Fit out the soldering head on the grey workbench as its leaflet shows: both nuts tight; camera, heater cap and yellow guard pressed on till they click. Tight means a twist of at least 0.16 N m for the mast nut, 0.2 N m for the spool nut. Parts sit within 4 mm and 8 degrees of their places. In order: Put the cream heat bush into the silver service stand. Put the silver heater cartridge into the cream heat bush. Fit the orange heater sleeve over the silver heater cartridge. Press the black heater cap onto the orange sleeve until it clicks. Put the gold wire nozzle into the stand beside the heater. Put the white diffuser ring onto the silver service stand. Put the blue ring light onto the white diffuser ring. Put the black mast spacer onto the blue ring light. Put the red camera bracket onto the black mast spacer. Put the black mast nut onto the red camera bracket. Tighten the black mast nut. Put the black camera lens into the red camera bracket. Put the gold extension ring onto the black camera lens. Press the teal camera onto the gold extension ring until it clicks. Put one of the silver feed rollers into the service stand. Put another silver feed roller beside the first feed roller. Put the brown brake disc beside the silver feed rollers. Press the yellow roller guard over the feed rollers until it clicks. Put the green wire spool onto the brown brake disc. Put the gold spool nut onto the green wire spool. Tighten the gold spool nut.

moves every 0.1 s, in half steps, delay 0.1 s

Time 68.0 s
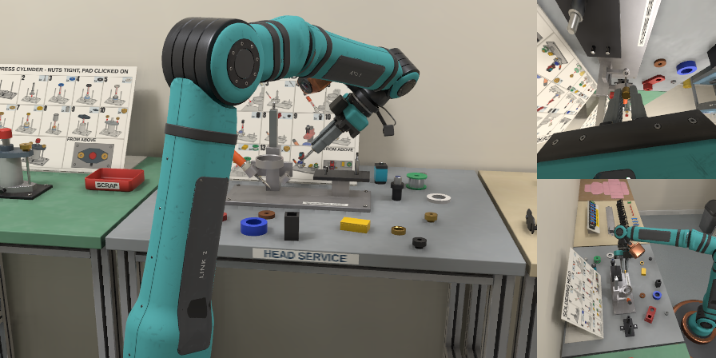C517 R525588595430571511504519402013

hold
hold
hold
R498498498
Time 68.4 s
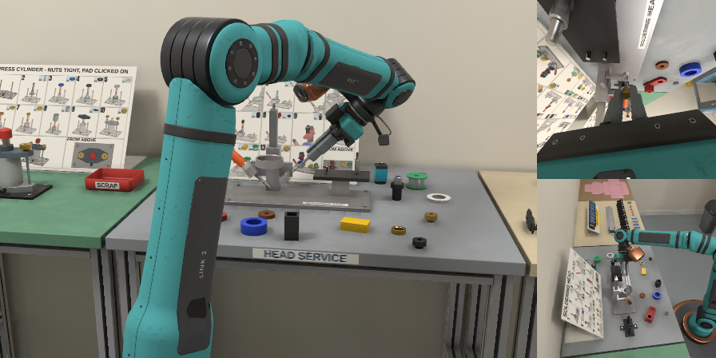C517 R523592595430570511503519402013

hold
hold
hold
hold
R496498501
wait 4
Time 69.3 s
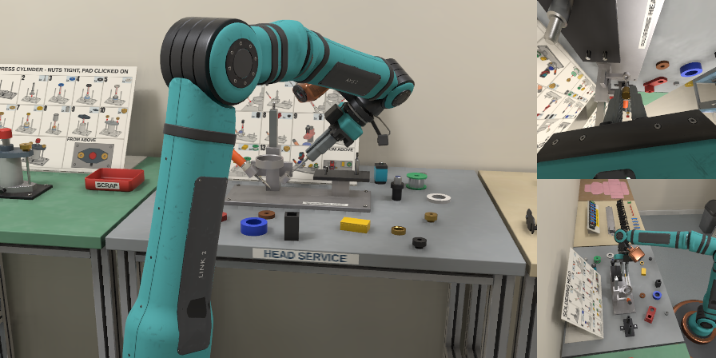C517 R523592596430570511503519402013

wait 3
R496500499
R489504498500500498500
R482512500
R472522502
R468528503
R466530504
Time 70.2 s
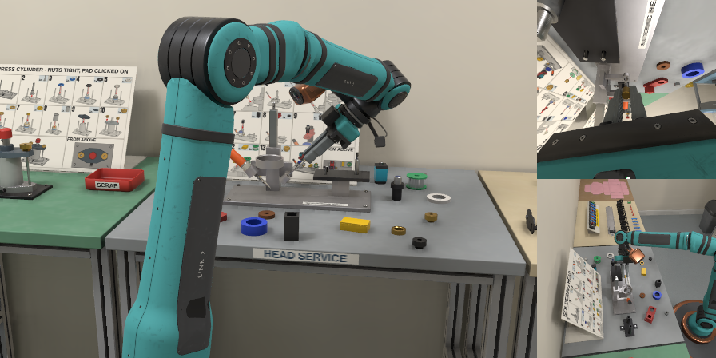C517 R520594596430571511503518402013

R470526503
R474524502
R472524502
R470528503
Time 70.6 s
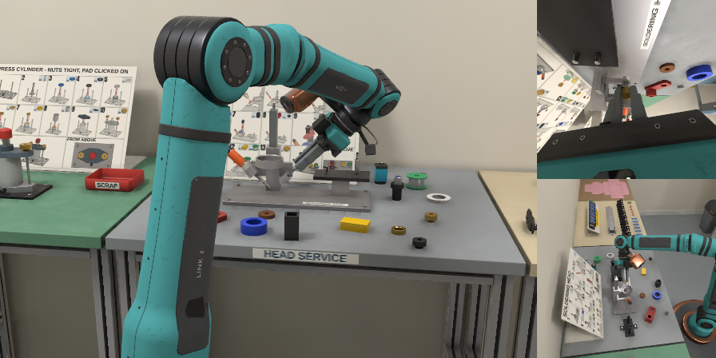C517 R516599597430571511503518402013

R472524502
R480518502
R488508501
R494502499
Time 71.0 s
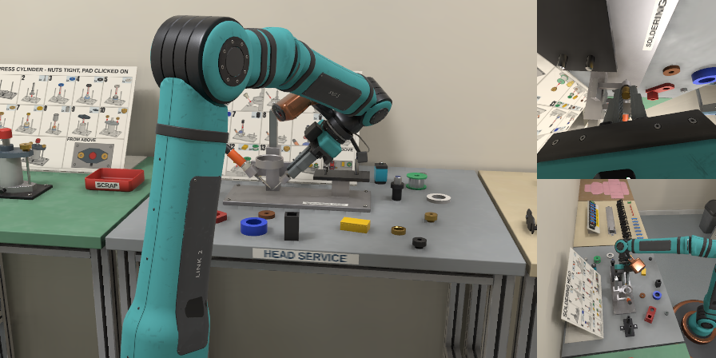C517 R512602597430571511503518402013

hold
hold
R498498498500500500510
R498498498500500500507
R498498498
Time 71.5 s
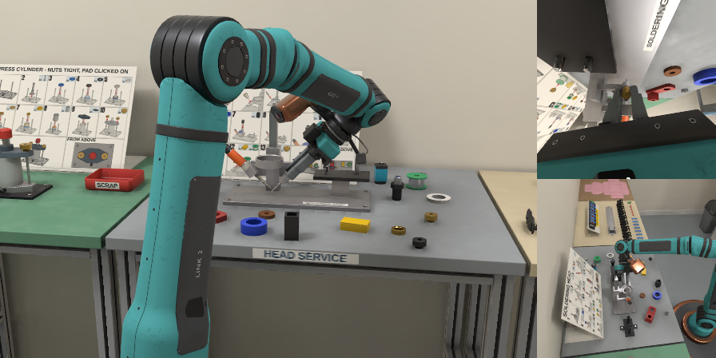C517 R512603597430571511503518402023

hold
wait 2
R507488496
R520478496
R546458494499498494500
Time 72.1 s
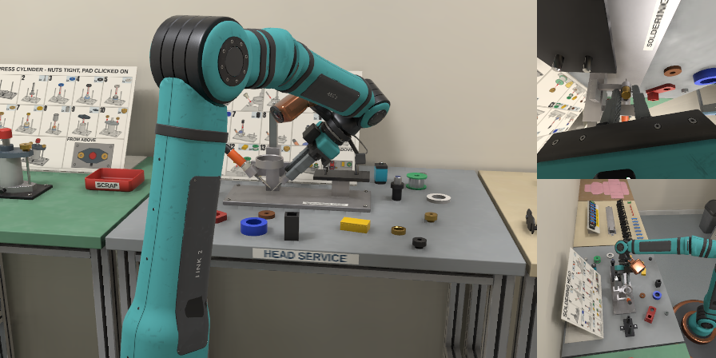C517 R512603597430571511503518402020

R572442492499498486500
R603434495499496478500
R624432496501494469492
R640440503500492463500
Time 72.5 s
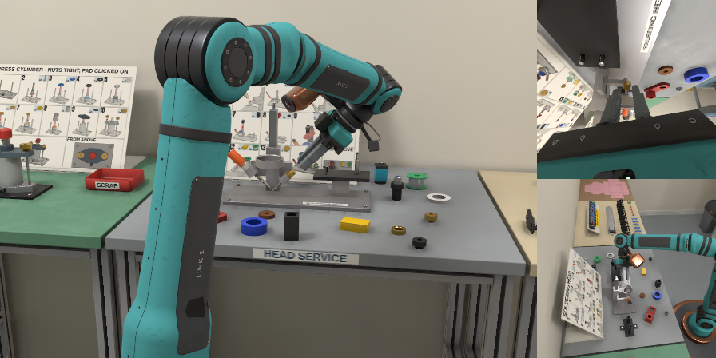C517 R523594596435576510506518402020

R649450505501490459486
R654460508500490457500
R660472509500490457495
R662484509499488457500
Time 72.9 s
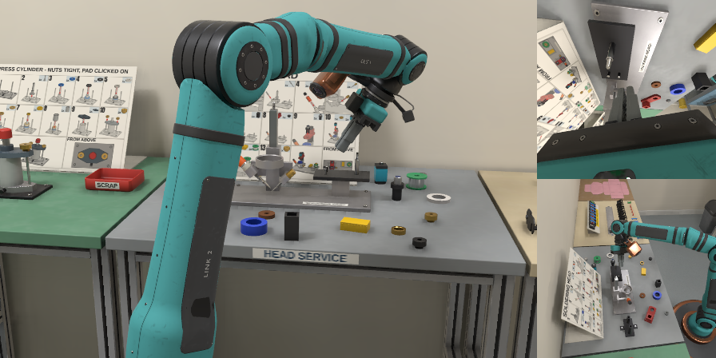C517 R546587597452587507514516402000

R662496510498488455500
R662512510498486455500
R660526511498486455500
R656542510496486456500
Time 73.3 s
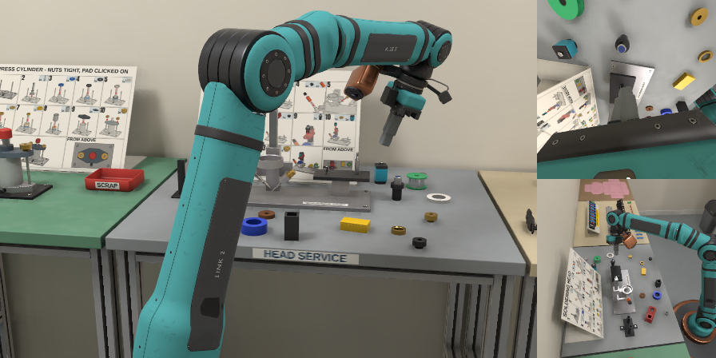C517 R571586599472596504524511404000

R647558508496488456500
R621570508495490460500
R590574506497492468500
R554566504497496478500
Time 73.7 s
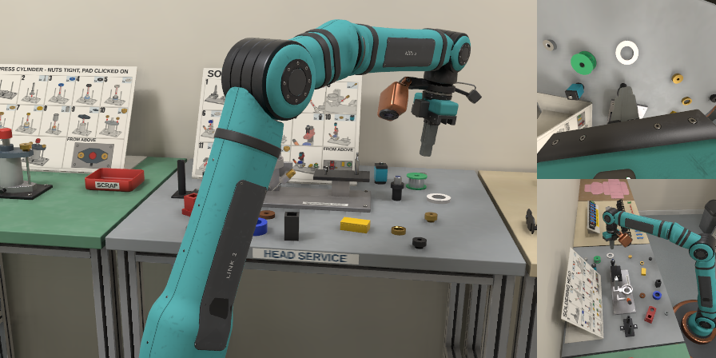C517 R593595600493600501531503405000

R529550502
R510530500
R502514500499498496500
hold
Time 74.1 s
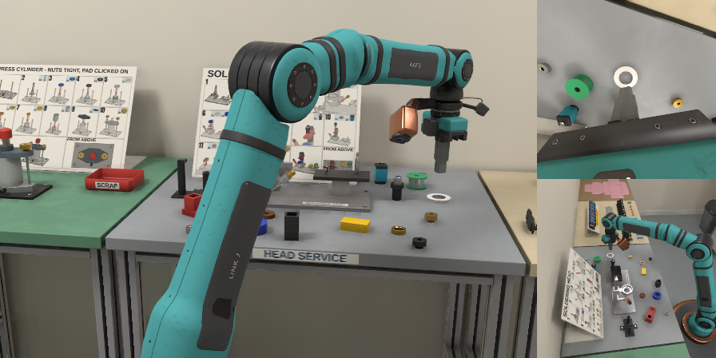C517 R598603601500600500533500405000

hold
hold
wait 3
R498508500
R498520500
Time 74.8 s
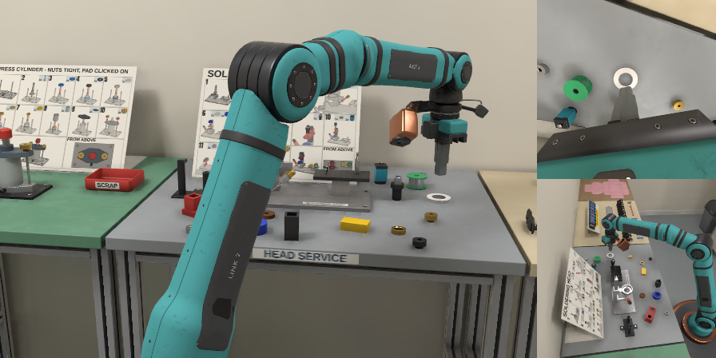C517 R598604601500600500534500406000

R498542502500502500500
R498560502
R498566502
R498562500
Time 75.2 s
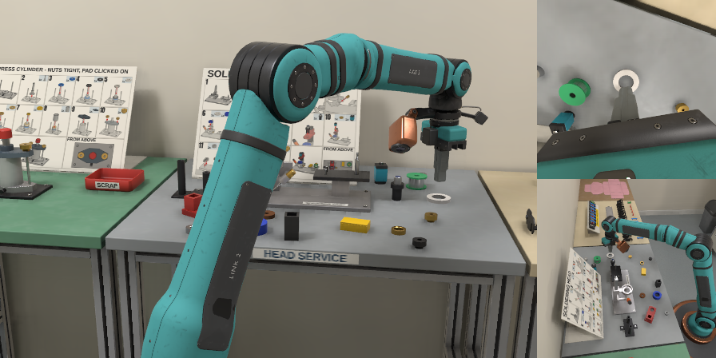C517 R598609601500600500533500406000

R498548498
R498532498
hold
R498506500502500500510
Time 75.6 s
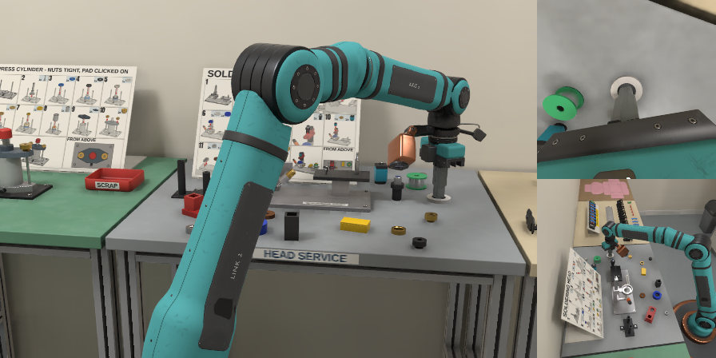C517 R598618601500600500533500405000

hold
hold
hold
hold
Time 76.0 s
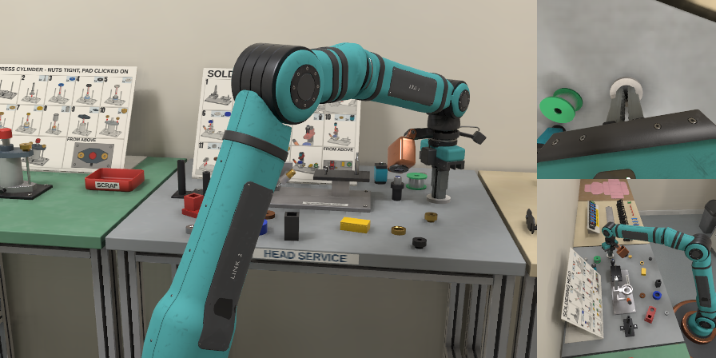C517 R599619601500600500533500405007

hold
R498484498500498500500
R494468499
R479438499500494500500
R458412497500490500500
R428396498500486500500
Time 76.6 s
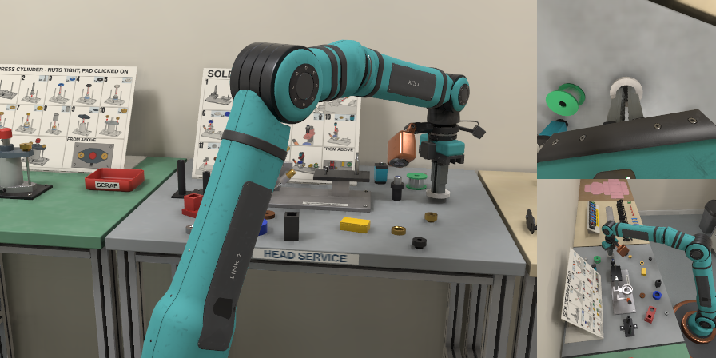C517 R597612601500600500535500406007

R403394497500482500500
R382400496500480500500
R370408495500480500500
R362418496500478500500
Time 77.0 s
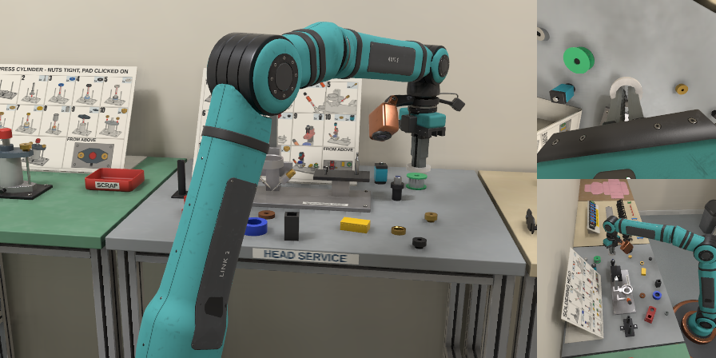C517 R581597601500600500544500410007

R357426495500478500500
R354434496500478500500
R351442495500478500500
R349446495500476500500
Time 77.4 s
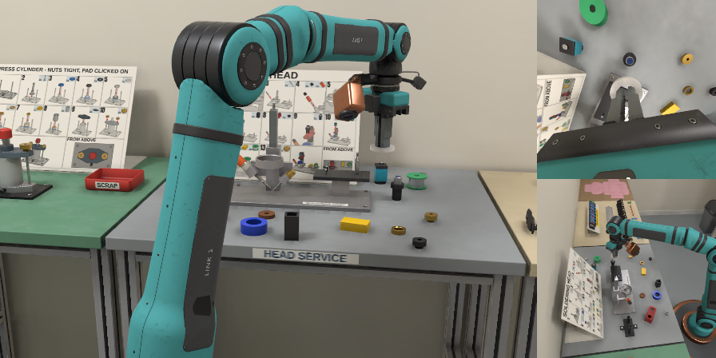C517 R562588600501600500553500415007

R347450494500476502500
R347456494500476502500
R345462494500478502500
R343472495500476502500
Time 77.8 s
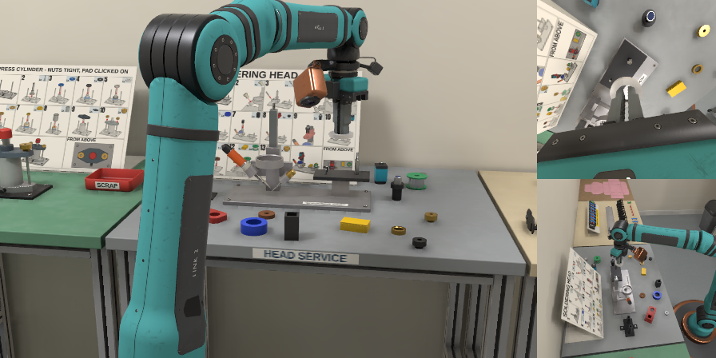C517 R535580600501600500564500423007

R343482495500476502500
R347504496500476502500
R357526495500478500500
R384550495500482500500
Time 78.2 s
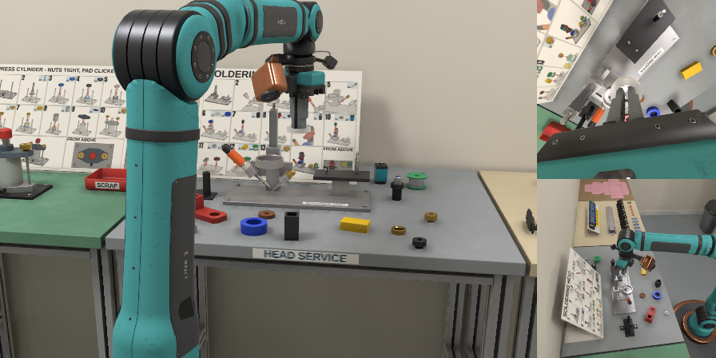C517 R515578599501600500572500431007

R415564497500486502500
R452562496
R477550497
R491530498
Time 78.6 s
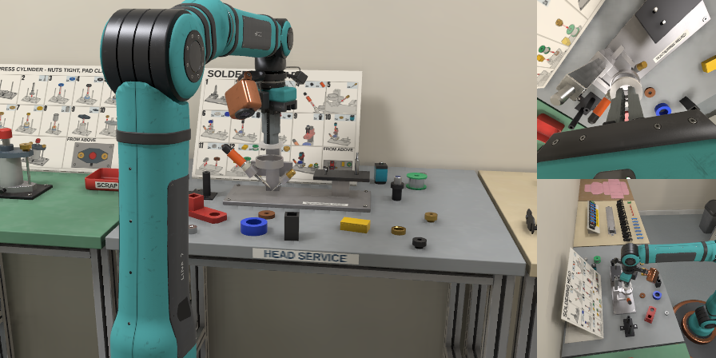C517 R502588599501600500577500436007

R497514497
hold
hold
hold
hold
